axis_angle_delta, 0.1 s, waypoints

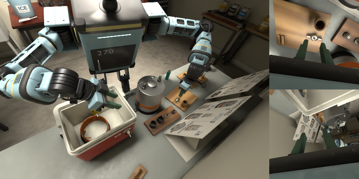R 471 -75 1102, 0 71 -71, -100 0 0, 45. L 365 396 863, 0 0 -100, 44 -90 0, 34. Base. Camera 780 -126 1542, -60 25 -76, 32 95 6

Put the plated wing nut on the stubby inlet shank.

right position: 0.0 0.0 0.0; rotation: -0.15 -0.23 0.96 0.8
left position: -0.4 -0.5 -1.0; gripper: 2.7
base: 0.0 0.0 0.0
